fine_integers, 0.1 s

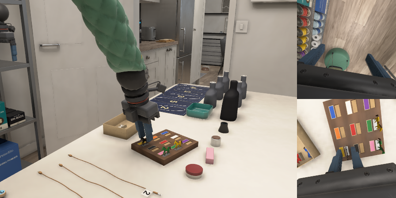R 482 -857 48, 23 -11 -97, -42 -91 0, 24. L 730 -37 210, 0 0 -100, 0 -100 0, 110. Camera -209 -1116 393, 90 33 -29, 34 -94 1
48216,-85717,4835,29927,-6510,3870,2372,73015,-3691,20968,-31392,-1,30,11000

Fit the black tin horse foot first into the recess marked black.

48153,-85699,3696,29871,-6487,3917,1572,73000,-3684,20974,-31403,-2,14,11000
